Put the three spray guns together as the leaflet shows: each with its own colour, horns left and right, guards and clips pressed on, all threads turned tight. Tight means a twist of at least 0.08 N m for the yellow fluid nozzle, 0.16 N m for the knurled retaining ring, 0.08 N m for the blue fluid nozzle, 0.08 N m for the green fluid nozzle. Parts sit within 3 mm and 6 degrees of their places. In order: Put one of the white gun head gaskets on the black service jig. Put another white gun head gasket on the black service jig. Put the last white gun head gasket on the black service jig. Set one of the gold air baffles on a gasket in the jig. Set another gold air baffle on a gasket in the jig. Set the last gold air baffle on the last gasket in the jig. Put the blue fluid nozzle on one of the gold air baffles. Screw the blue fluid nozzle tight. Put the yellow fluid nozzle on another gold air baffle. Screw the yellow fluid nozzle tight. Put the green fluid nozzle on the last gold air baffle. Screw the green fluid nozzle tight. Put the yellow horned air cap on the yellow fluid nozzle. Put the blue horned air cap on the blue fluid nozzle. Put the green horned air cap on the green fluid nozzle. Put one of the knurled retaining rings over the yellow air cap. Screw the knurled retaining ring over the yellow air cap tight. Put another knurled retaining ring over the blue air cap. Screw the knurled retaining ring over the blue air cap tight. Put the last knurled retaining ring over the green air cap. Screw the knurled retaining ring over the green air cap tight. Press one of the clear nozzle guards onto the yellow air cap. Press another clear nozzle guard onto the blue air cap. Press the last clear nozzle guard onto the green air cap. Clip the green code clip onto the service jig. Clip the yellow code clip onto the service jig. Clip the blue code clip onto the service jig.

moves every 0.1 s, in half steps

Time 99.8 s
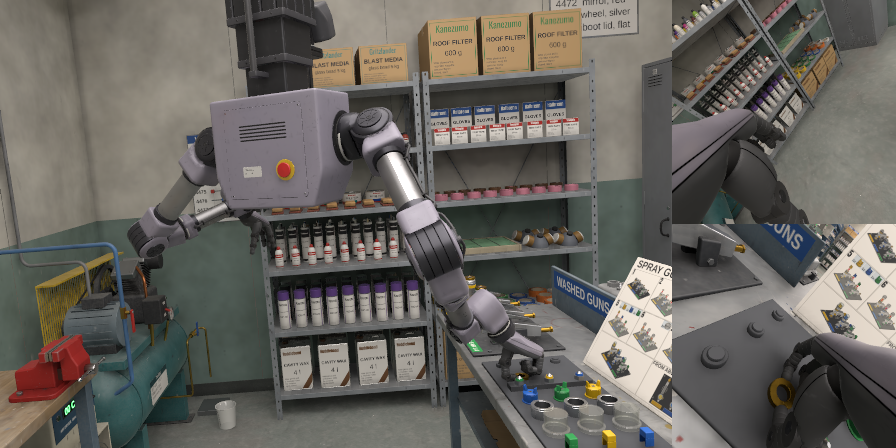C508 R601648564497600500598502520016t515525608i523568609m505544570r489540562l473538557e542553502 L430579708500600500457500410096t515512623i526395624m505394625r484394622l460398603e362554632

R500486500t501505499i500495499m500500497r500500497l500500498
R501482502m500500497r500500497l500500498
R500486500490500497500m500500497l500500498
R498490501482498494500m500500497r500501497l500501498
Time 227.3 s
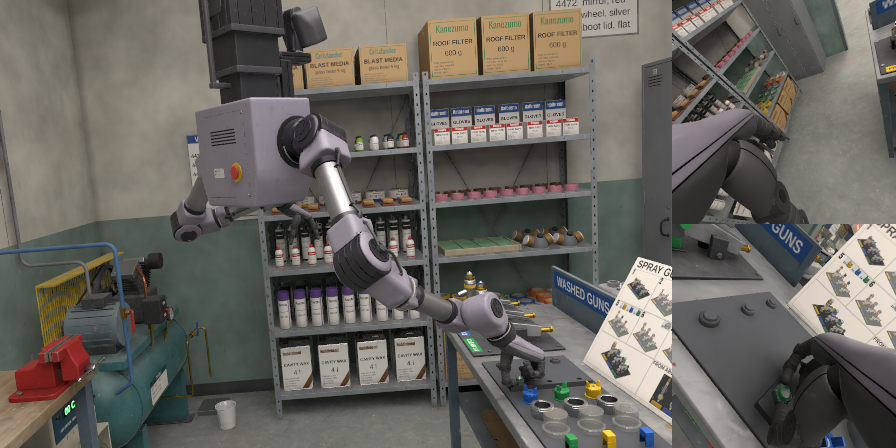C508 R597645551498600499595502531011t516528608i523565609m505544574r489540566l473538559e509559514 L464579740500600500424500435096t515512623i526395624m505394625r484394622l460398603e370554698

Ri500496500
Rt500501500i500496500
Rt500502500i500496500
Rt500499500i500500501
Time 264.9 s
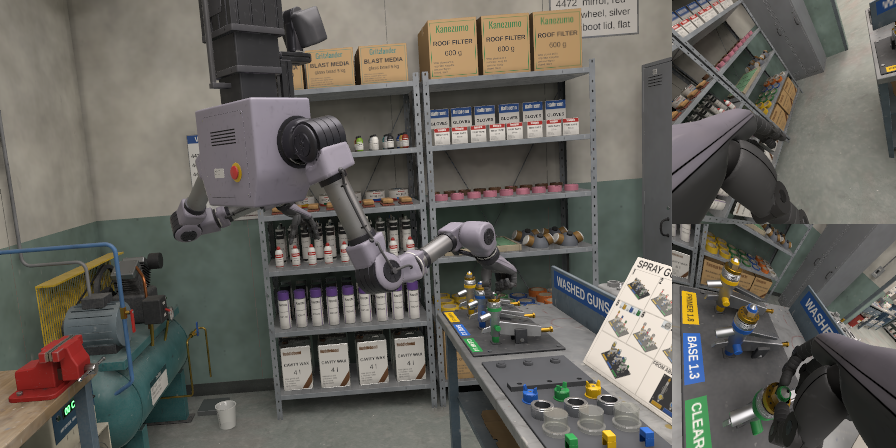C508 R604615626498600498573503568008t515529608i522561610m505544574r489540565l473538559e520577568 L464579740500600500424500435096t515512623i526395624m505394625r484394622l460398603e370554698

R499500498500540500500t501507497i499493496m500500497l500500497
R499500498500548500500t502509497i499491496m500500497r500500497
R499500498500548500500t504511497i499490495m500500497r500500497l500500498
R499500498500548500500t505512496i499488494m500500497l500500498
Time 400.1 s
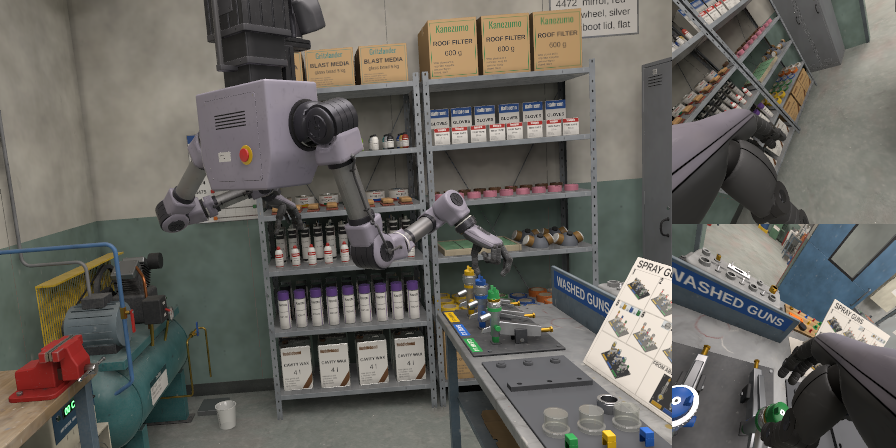C508 R604596633500600499593500462056t515511624i524582625m505582625r489540566l473538559e519568593 L450569740500600500434500425096t515512623i526395624m505394625r484394622l460398603e363543686

B473467517
B480477512
B488487507
hold
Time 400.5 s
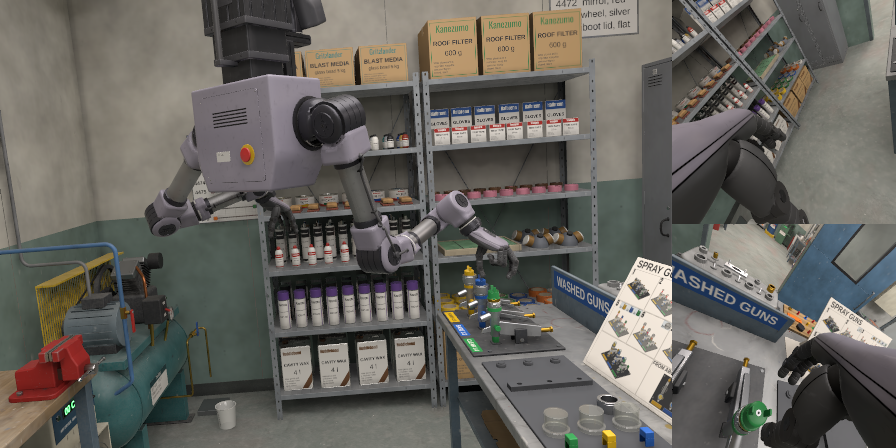C508 R605596625500600500594500466056t515511624i524582625m505582625r489540566l473538559e521568581 L446569725500600500437500423096t515512623i526395624m505394625r484394622l460398603e362544668

hold
R505504483 B500500500
R511510459500498500500
R515516435500496500500
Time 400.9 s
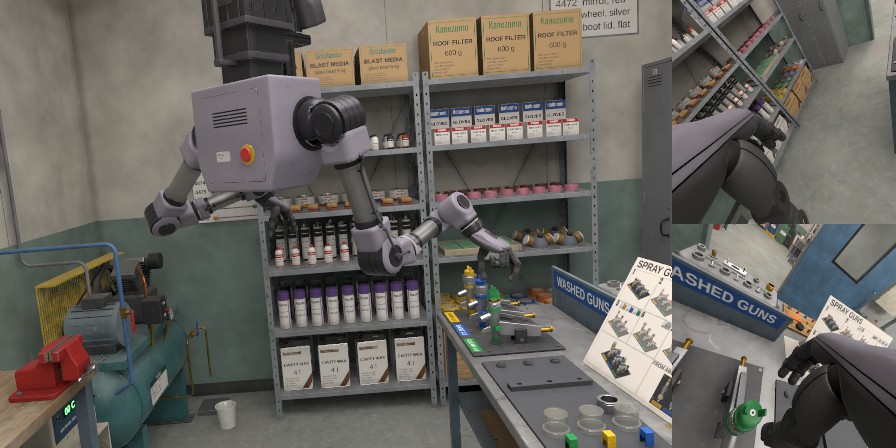C508 R606597621500600500594500467056t515511624i524582625m505582625r489540566l473538559e522568577 L446569725500600500437500423096t515512623i526395624m505394625r484394622l460398603e362543668

R517518428
R522520414500496500500
R525522406500494500500
R526526401
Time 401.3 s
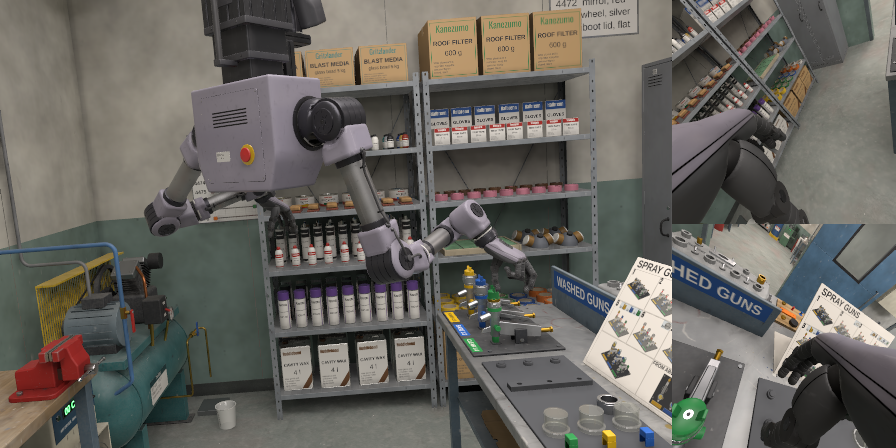C508 R610602603500600500595500470056t515511624i524582625m505582625r489540566l473538559e527568556 L446569725500600500437500423096t515512623i526395624m505394625r484394622l460398603e362543668

R526526398500496500500
R525526396500494500500
R525526396500494500500
R527528395500494500500
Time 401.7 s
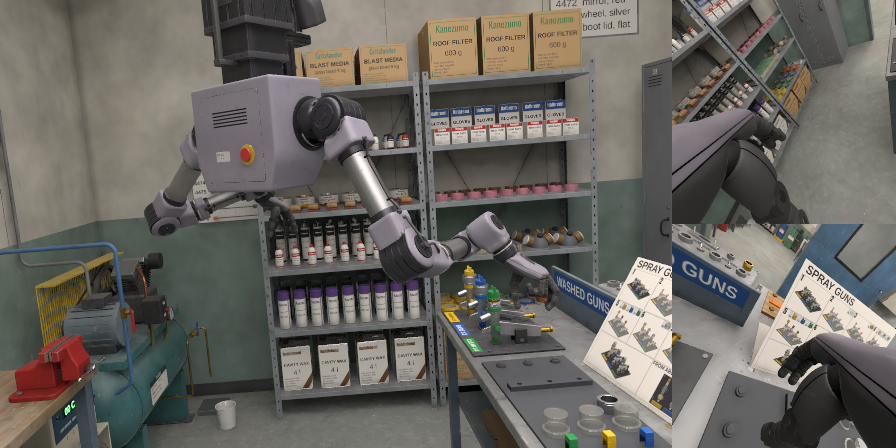C508 R616608580500600500596500474056t515511624i524582625m505582625r489540566l473538559e533559529 L446569725500600500437500423096t515512623i526395624m505394625r484394622l460398603e362543668

R526528398500494500500
R527530395500494500500
R527530395502494499500
R526530401502494499500
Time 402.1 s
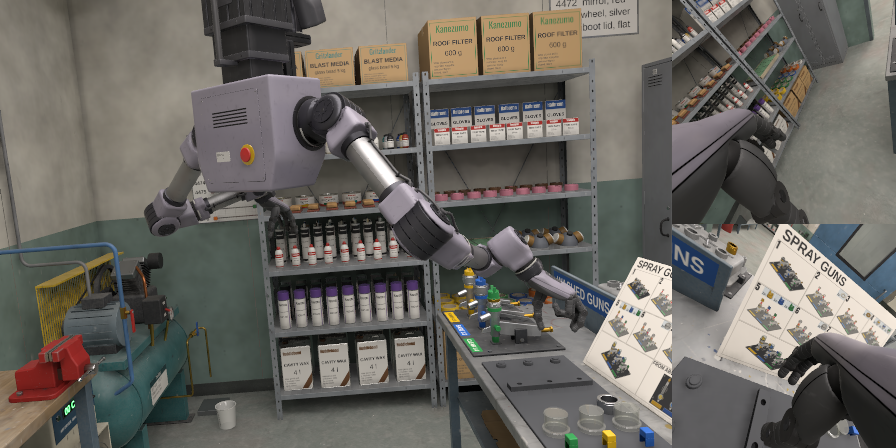C508 R622615557500600500598500478056t515511624i524582625m505582625r489540566l473538559e540542509 L446569725500600500437500423096t515512623i526395624m505394625r484394622l460398603e362543668

R525532399500496500500
R525534399499496498500
R523536403499496498500
R520536413500496500500
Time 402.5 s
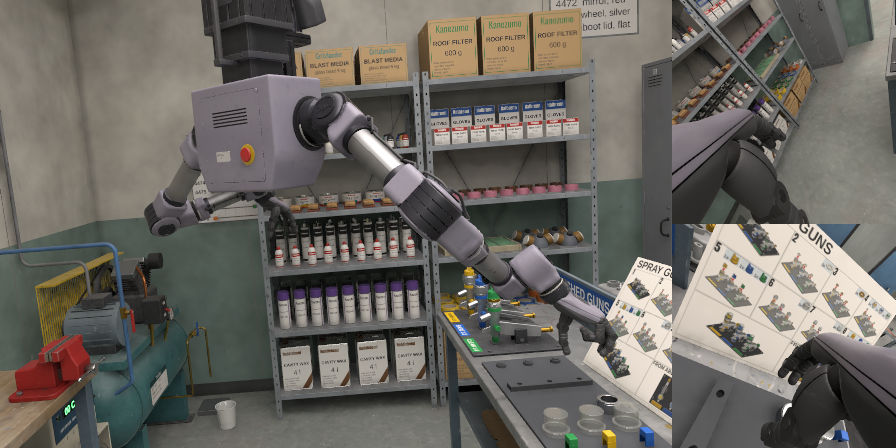C508 R628622536500600500598500482056t515511624i524582625m505582625r489540566l473538559e542534503 L446569725500600500437500423096t515512623i526395624m505394625r484394622l460398603e362543667

R521534423500496500500
R518534435
R511534453499498498500
R506532475
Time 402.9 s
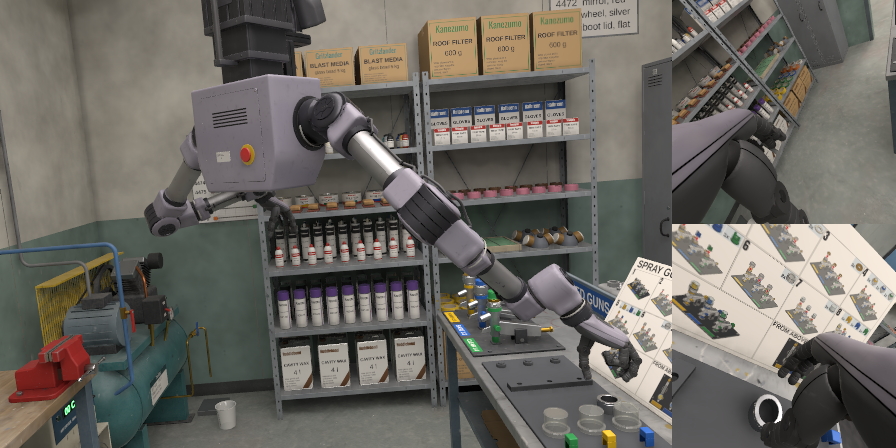C508 R632630521500600500599500484056t515511624i524582625m505582625r489540566l473538559e541537505 L446569725500600500437500423096t515512623i526395624m505394625r484394622l460398603e362543667

R502526493
R500516500500500500500
hold
hold
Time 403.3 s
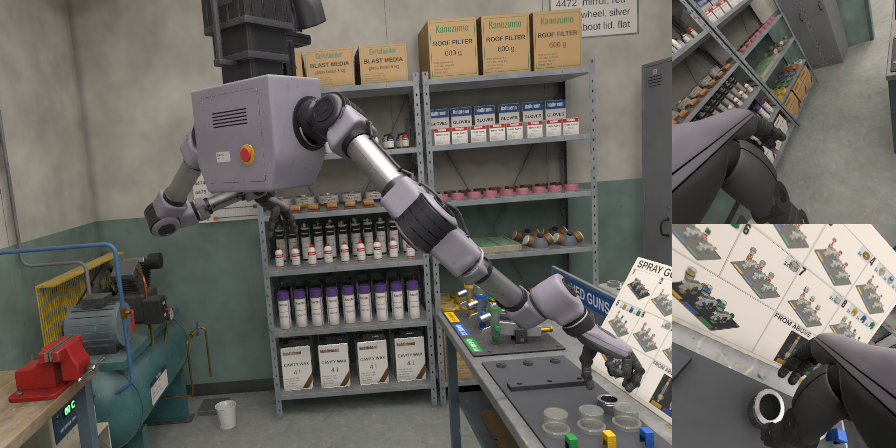C508 R632633520500600500599500484056t515511624i524582625m505582625r489540566l473538559e541541508 L446569725500600500437500423096t515512623i526395624m505394625r484394622l460398603e362544667

hold
R500516500
R499532498
R498536501
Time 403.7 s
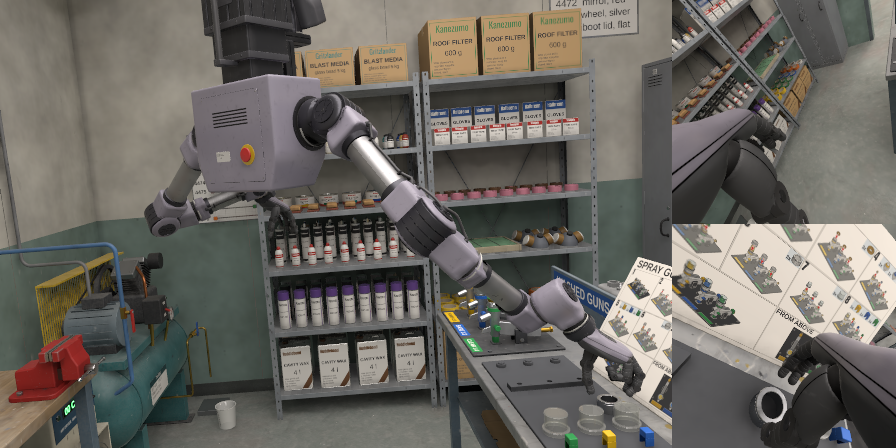C508 R632637520500600500599500484056t515511624i524582625m505582625r489540566l473538559e540544511 L446569725500600500437500423096t515512623i526395624m505394625r484394622l460398603e362544667

R500530500
R502524499
R502518499
R500510500
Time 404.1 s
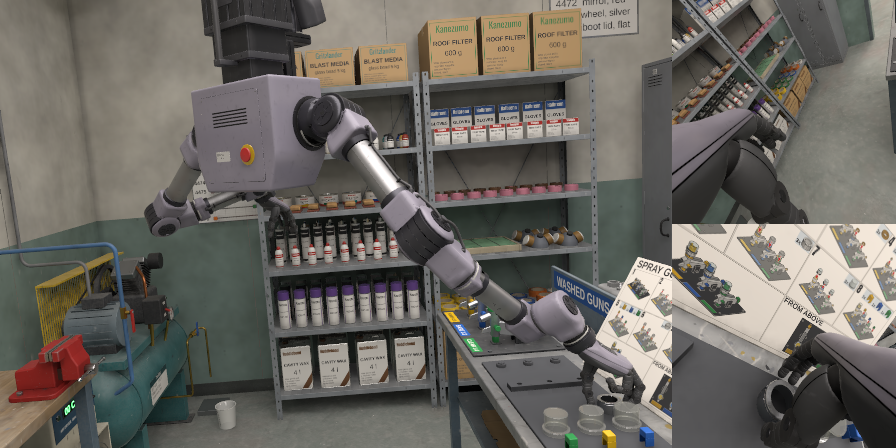C508 R632642520500600500599500484056t515511624i524582625m505582625r489540566l473538559e540548517 L446569725500600500437500423096t515512623i526395624m505394625r484394622l460398603e362544667

hold
hold
Rt500502500i500498500m500498500
R500500500t500505500i500495500m500495500
hold
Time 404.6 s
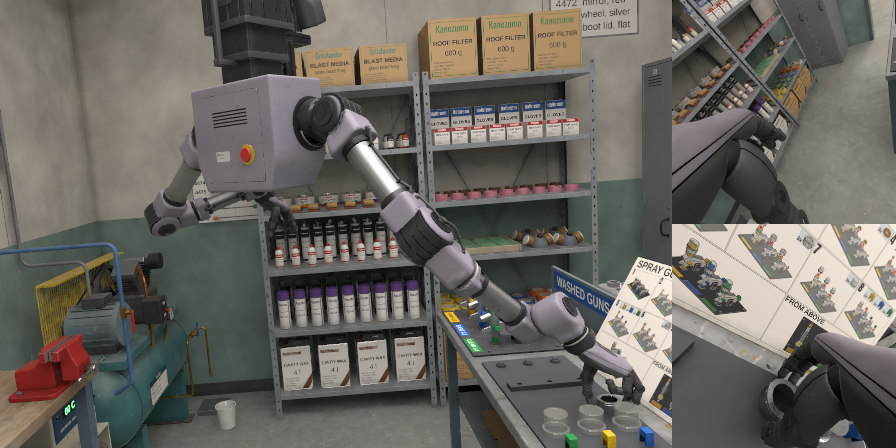C508 R632643520500600500599500484053t515513624i524580625m505580625r489540566l473538559e540549518 L446569725500600500437500423096t515512623i526395624m505394625r484394622l460398603e362544667

Rt500505500i500495500m500495500
Rt500504500i500495500m500495500
Rt500504500i500495500m500495500
Rt500504500i499495500m500495500
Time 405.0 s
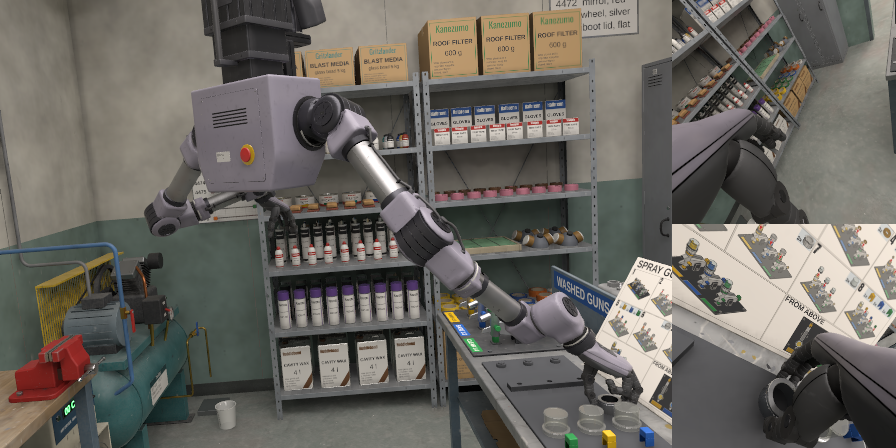C508 R632643520500600500599500484042t515518624i523574626m505574625r489540566l473538559e540549518 L446569725500600500437500423096t515512623i526395624m505394625r484394622l460398603e362543667

Rt500499500i500499500m500499500
Rt501510498i500495499m500496499r500500499l500500499
Rt502522495i499490498m500491497r500500497l500500497
Rt502530492i499486497m500487496
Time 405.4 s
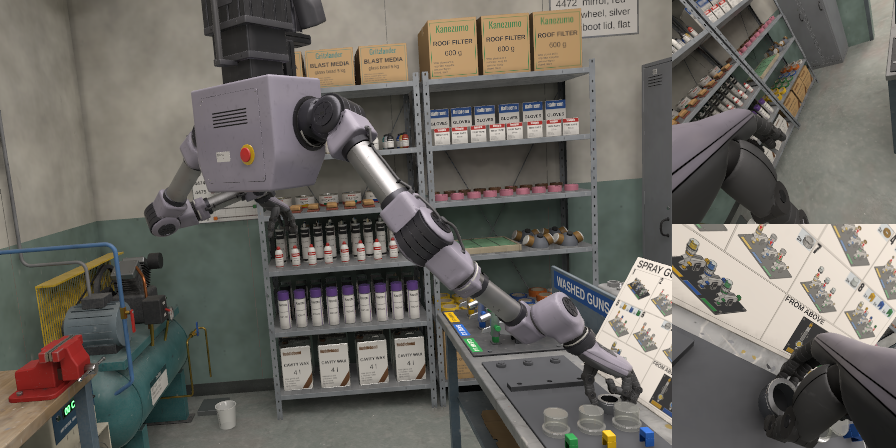C508 R632643520500600500599500484038t515520624i523573625m505573625r489540564l473538558e540549518 L446569725500600500437500423096t515512623i526395624m505394625r484394622l460398603e362543667

R500494500t502528493r500500497
R500486500t502528492i499484496m500485495r500500497l500500498
R502474499t503528492l500500498
R500464503500498500500r500500497l500500498
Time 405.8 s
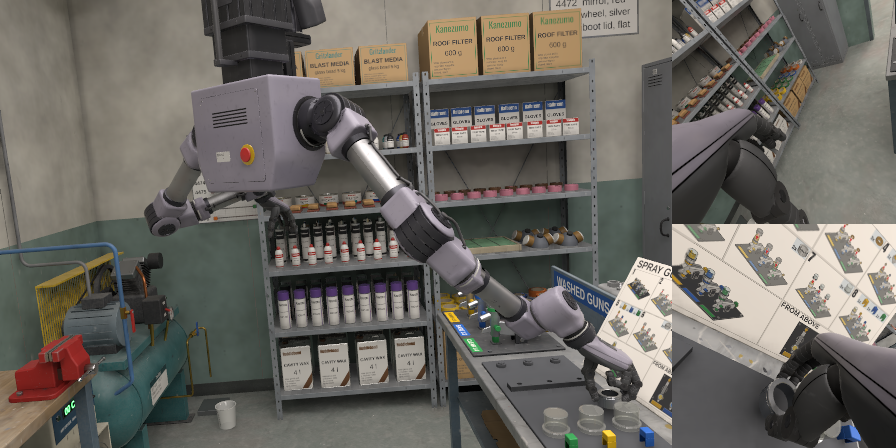C508 R632639520500600500599500484037t514520624i523572625m505573625r489540561l473538555e540546514 L446569725500600500437500423096t515512623i526395624m505394625r484394622l460398603e362543667

R493460523500490500500l500501498
R487458548500482500500r500501497l500501498
R482460570500474500500
R479460583500470500500t504528492r500501498l500501498
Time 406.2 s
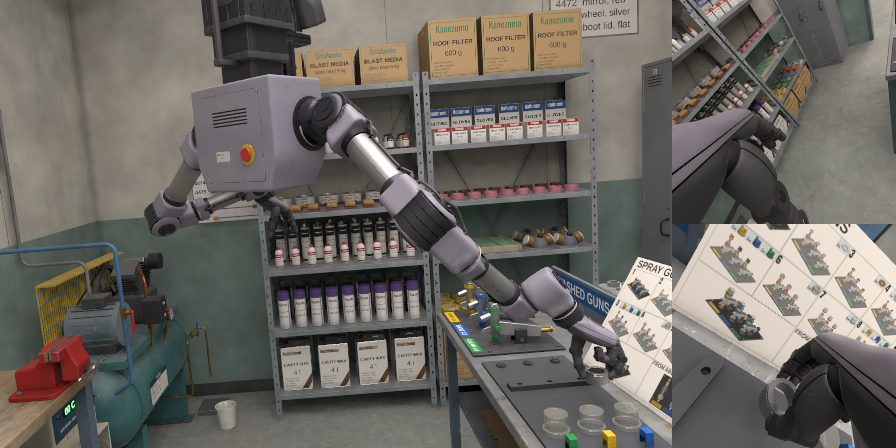C508 R629629532501600500600499500037t514520624i523572625m505573625r488541558l473539553e540539506 L446569725500600500437500423096t515512623i526395624m505394625r484394622l460398603e362543667

R475460594500464500500
R474462597501462502500r500501498
R474464599501462502500
R476464595500464500500
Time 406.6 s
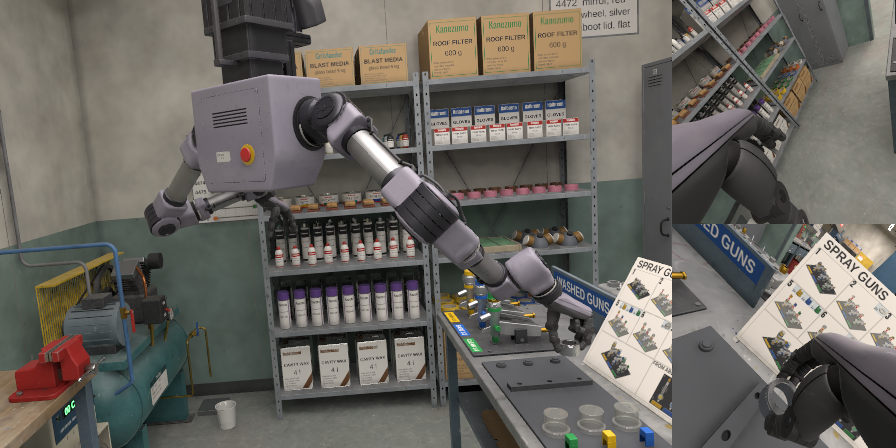C508 R623621553501600499596500527037t515520624i523572625m505572625r488542556l472539552e540535503 L446569725500600500437500423096t515512623i526395624m505394625r484394622l460398603e362544667

R475462598501462502500
R477462597501464502500
R477462594501464502500
R475462594500464500500r500501500l500501499
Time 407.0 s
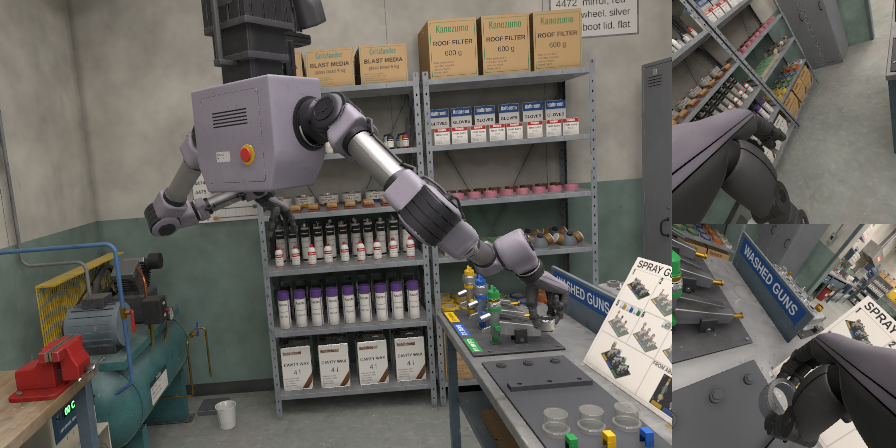C508 R617613574500600500585500553037t515520624i523572625m505572625r488542556l472539552e542537506 L446569725500600500437500423096t515512623i526395624m505394625r484394622l460398603e362544667

R476458593500464500500
R476458595501464502500
R477456597501464502500
R474460597500464500500
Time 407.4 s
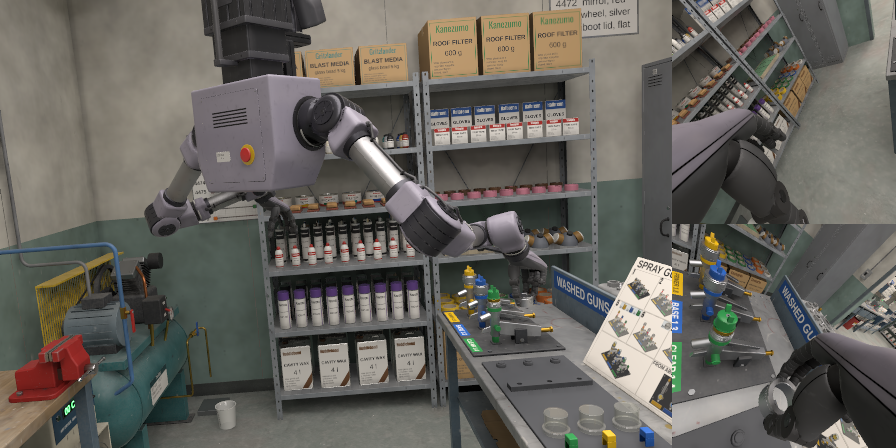C508 R612604595501600500568500574037t515520624i523572625m505572625r488543556l472540551e543543513 L446569725500600500437500423096t515512623i526395624m505394625r484394622l460398603e362544667

R474462602500462500500
R475466601501464502500
R474470602501464502500
R474480597500466500500
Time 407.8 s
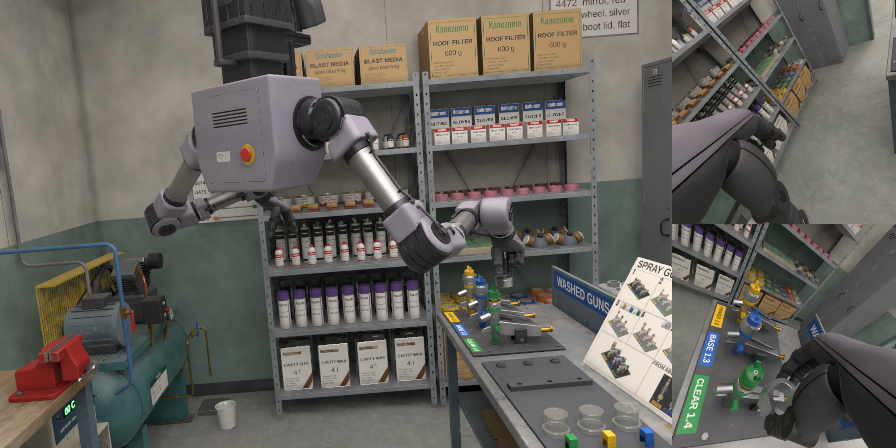C508 R606597617500600500545500589037t515520624i523572625m505572625r488543556l472540551e543555532 L446569725500600500437500423096t515512623i526395624m505394625r484394622l460398603e362544667

R478494579500472500500
R483506556500478500500
R491518527500486500500
R496524508
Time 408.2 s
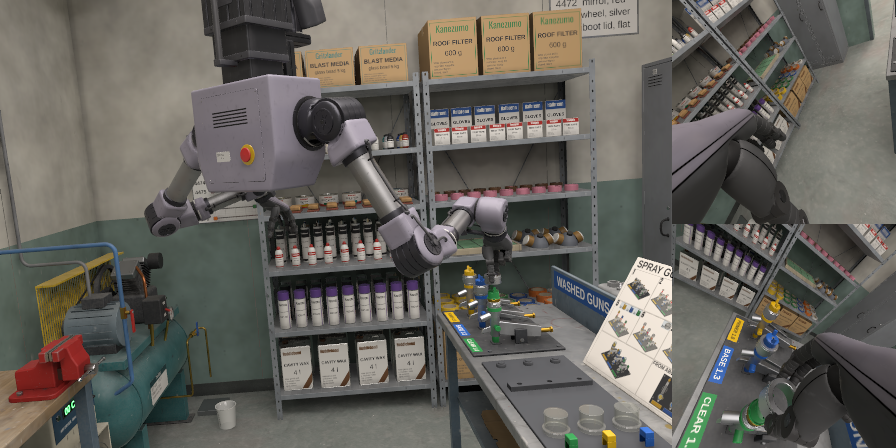C508 R603599627500600500532500595037t515520624i523572625m505572625r488543556l472540551e540562547 L446569725500600500437500423096t515512623i526395624m505394625r484394622l460398603e362544667

R500516500
hold
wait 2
R502502499
R502508499
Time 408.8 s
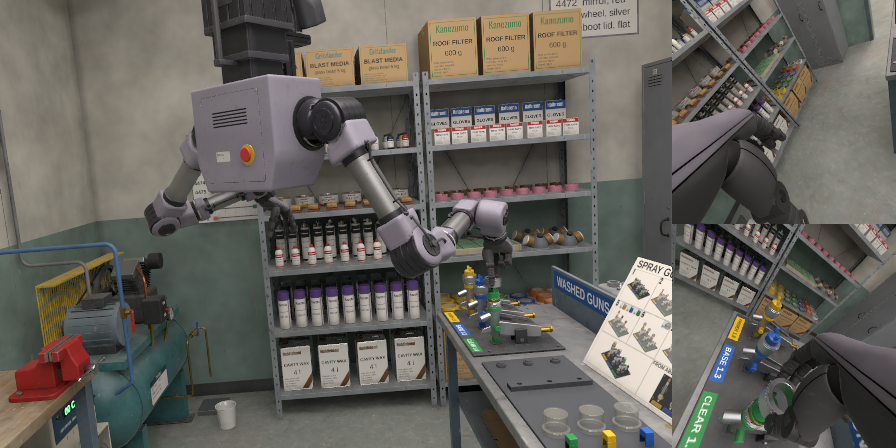C508 R603601627500600500532500595037t515520624i523572625m505572625r488543556l472540551e540562547 L446569725500600500437500423096t515512623i526395624m505394625r484394622l460398603e362543667

R502510499
R500512500
R500512500
R500510500
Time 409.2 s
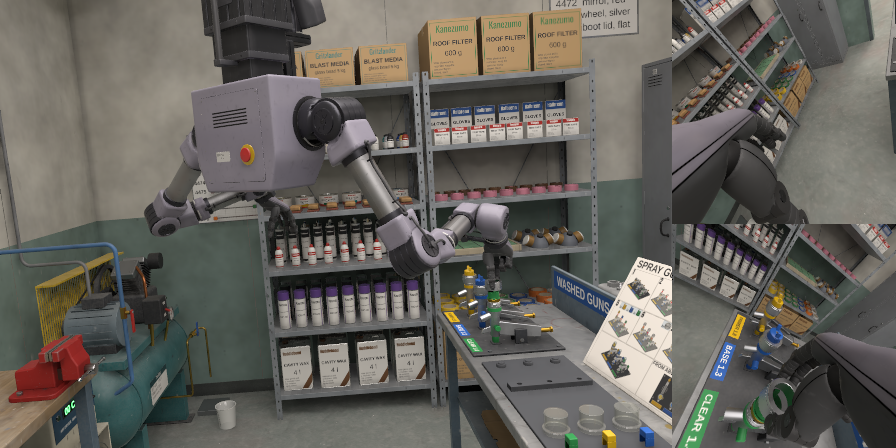C508 R603603627500600500532500595037t515520624i523572625m505572625r488543556l472540551e539562548 L446569725500600500437500423096t515512623i526395624m505394625r484394622l460398603e362543667

R500510500
R500512500
R500512500
R500510500
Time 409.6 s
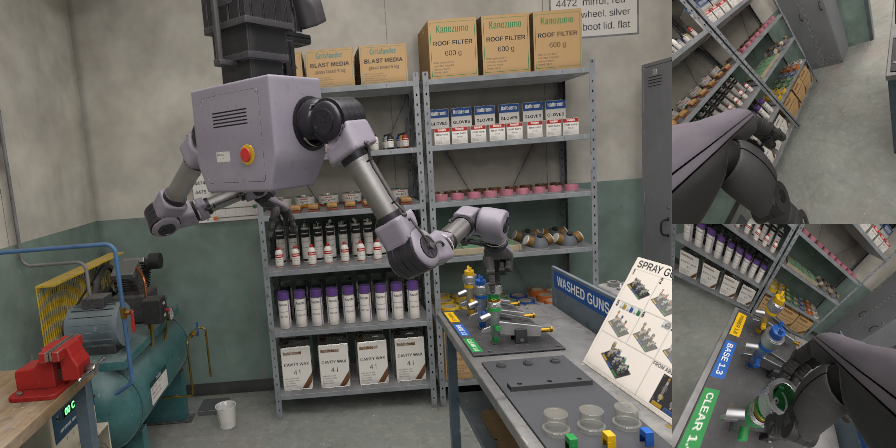C508 R603606627500600500532500595037t515520624i523572625m505572625r488543556l472540551e538563548 L446569725500600500437500423096t515512623i526395624m505394625r484394622l460398603e362543667

R500510500
R500510500
R500512500
R500512500
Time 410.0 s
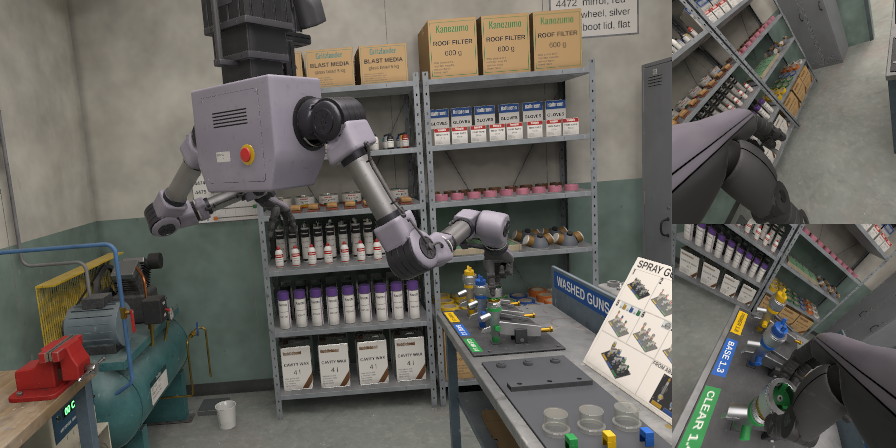C508 R603608627500600500532500595037t515520624i523572625m505572625r488543556l472540551e537563549 L446569725500600500437500423096t515512623i526395624m505394625r484394622l460398603e362544667

R500510500
R502510499
R502510499
R500512500
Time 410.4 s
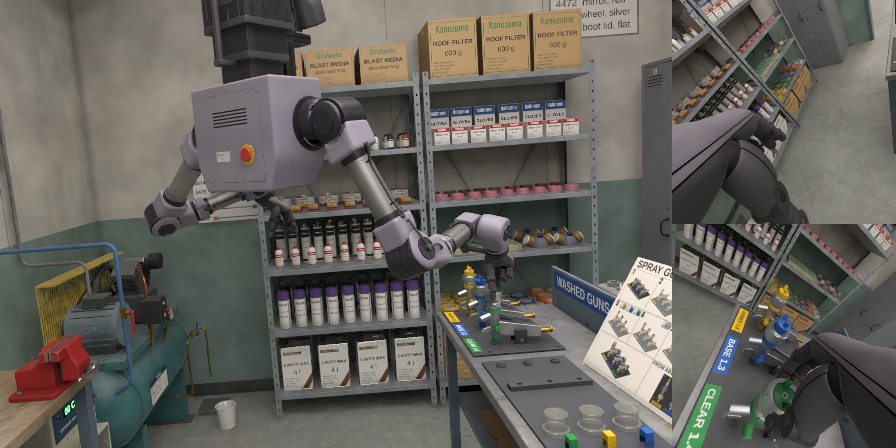C508 R603610627500600500532500595037t515520624i523572625m505572625r488543556l472540551e537564549 L446569725500600500437500423096t515512623i526395624m505394625r484394622l460398603e362544667

R500512500
R500510500
R500510500
R500512500
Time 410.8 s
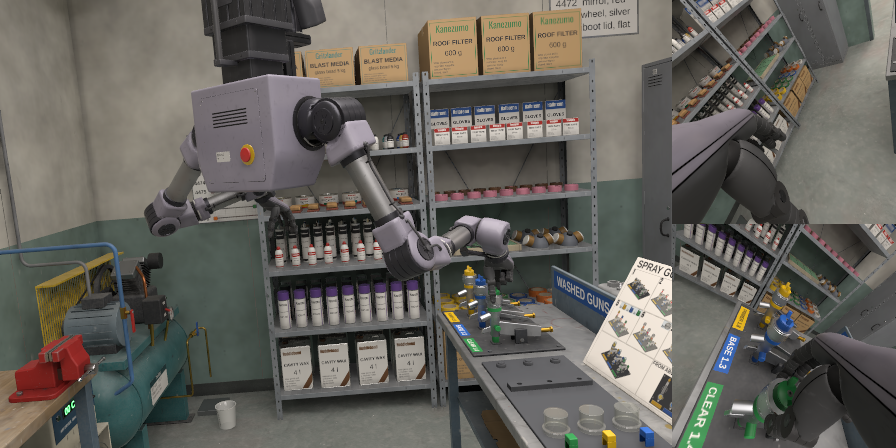C508 R603613627500600500532500595037t515520624i523572625m505572625r488543556l472540551e536564550 L446569725500600500437500423096t515512623i526395624m505394625r484394622l460398603e362544667

R500510500
R500498500
hold
hold
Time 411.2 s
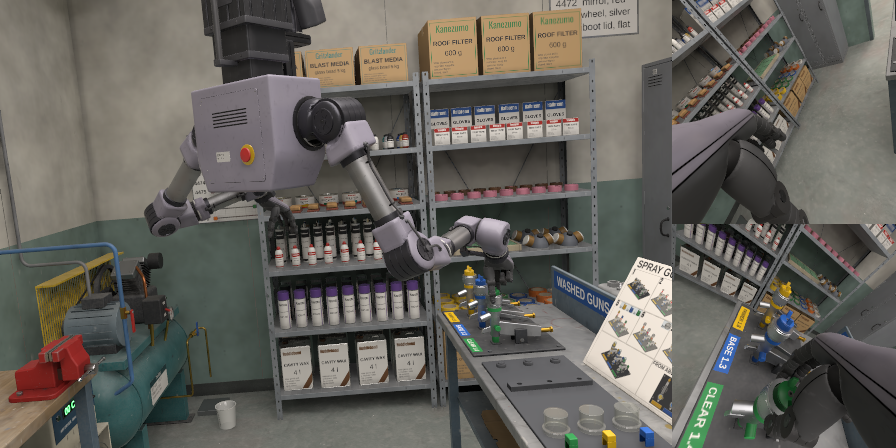C508 R603613627500600500532500595037t515520624i523572625m505572625r488543556l472540551e536564550 L446569725500600500437500423096t515512623i526395624m505394625r484394622l460398603e362544667

hold
Rt502529492i499486497m500487496
hold
R502500499500508500500t501526493i499487497m500488496
R502502499500524500500t501524494i499488497m500489496
R502502499500548500500t501522495i499489498m500490497
